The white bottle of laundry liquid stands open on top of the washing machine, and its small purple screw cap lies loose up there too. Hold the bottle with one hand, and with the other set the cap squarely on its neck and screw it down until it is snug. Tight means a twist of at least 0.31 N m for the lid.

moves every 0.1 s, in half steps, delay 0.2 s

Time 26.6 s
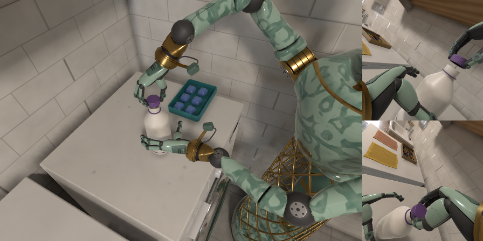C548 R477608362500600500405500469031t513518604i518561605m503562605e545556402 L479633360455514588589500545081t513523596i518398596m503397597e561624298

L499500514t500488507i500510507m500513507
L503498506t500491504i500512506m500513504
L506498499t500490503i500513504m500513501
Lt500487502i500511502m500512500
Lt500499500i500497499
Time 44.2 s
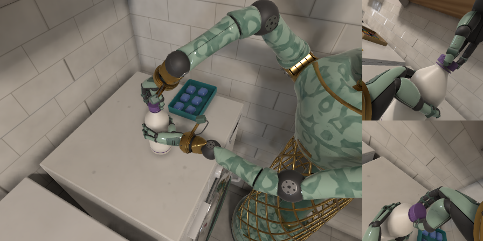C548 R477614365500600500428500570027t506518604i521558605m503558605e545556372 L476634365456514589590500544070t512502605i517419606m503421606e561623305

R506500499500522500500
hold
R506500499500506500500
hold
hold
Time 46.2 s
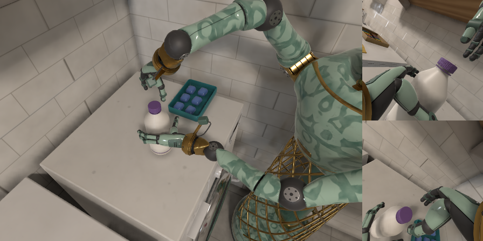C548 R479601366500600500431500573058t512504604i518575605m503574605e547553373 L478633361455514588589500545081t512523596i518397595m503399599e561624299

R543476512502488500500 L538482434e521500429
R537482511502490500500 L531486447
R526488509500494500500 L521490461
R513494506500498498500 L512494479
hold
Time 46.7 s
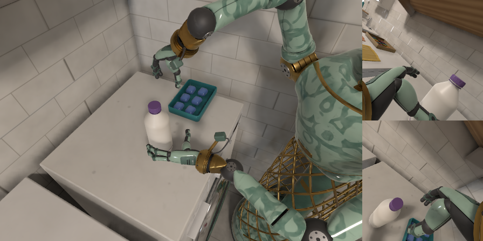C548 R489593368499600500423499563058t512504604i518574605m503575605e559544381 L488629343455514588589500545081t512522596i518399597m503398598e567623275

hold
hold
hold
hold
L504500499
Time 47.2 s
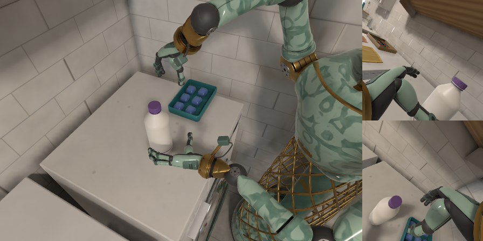C548 R490593369500600500423500563058t512504604i518574605m503575605e559544381 L488628341455514588589500545081t512522596i518399597m503398598e567623274

L502500500
R504500499
L502500500
hold
hold
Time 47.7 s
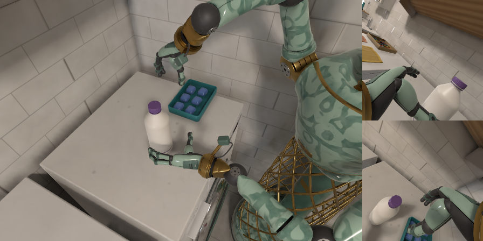C548 R490593369500600500423500563058t512504604i518574605m503575605e559544381 L488628342455514588589500545081t512522596i518399597m503398598e567623274

hold
hold
hold
hold
hold
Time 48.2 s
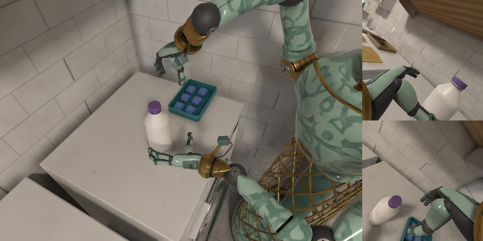C548 R490593369500600500423500563058t512504604i518574605m503575605e559544381 L488629342455514588589500545081t512522596i518399597m503398598e567623274

hold
hold
hold
hold
hold
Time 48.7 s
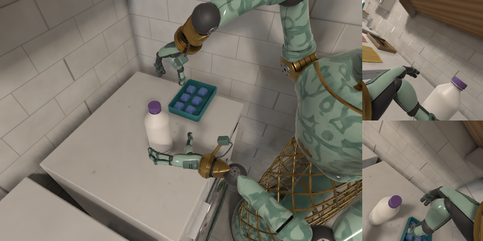C548 R490593369500600500423500563058t512504604i518574605m503575605e559544381 L488629342455514588589500545081t512522596i518399597m503398598e567623274

done
